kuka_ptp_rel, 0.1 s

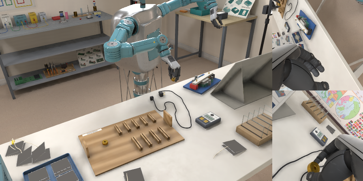R joints 69 76 -70 134 46 -88 84, 414 -341 140, -1 0 -100, 89 -45 0, 11, tips 15 29 124, 16 65 125, 7 45 63. L joints 122 75 -105 107 102 -63 -78, 496 368 271, 61 29 -73, 0 93 36, 22, tips 15 -28 124, 24 -65 125, 7 -66 125. Torso joints 388. Base. Camera 872 -1502 785, -46 74 -50, 87 50 -6

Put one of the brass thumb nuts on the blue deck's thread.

R: PTP_REL {A1 0.49, A2 -3.87, A3 0.20, A4 -1.38, A5 0.19, A6 -0.36, A7 -2.10}
R: GRIP(0.0)
L: PTP_REL {A1 -0.02, A2 -0.04, A3 -0.01, A4 -0.06, A5 0.02, A6 0.02, A7 -0.03}
L: GRIP(21.8)
